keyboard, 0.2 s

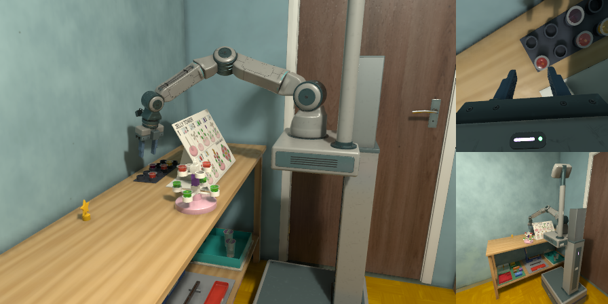R -337 390 1384, -19 97 15, 63 1 78, 52. Base. Camera 525, 0 27 96, 100 0 0

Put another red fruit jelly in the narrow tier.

> d13 f9 w45 e4 l1
